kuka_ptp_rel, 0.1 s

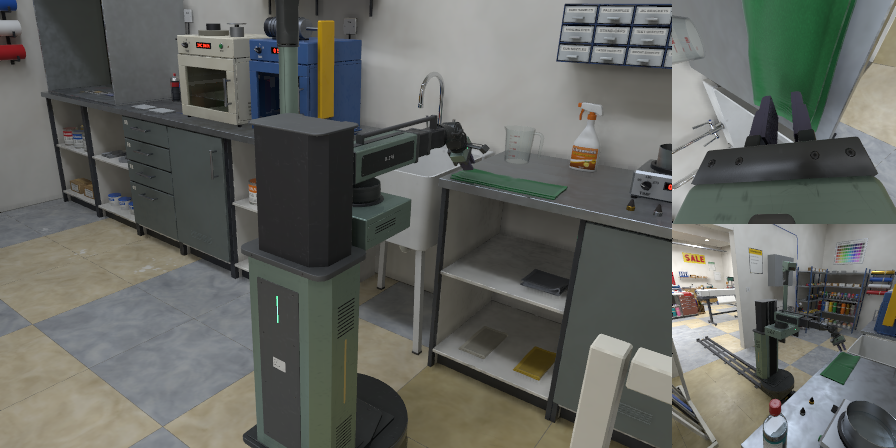R joints 1 66 87 -10 -50 83, 719 -38 943, 63 -14 -76, -77 -21 -60, 20. Torso joints 612. Base. Camera -1202 -900 1485, 74 57 -36, 62 -79 1

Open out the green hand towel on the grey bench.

PTP_REL {A1 0.84, A2 0.6, A3 0.6, A4 3.16, A5 -0.76, A6 1.09}
SET_torso({t1 -0.9})
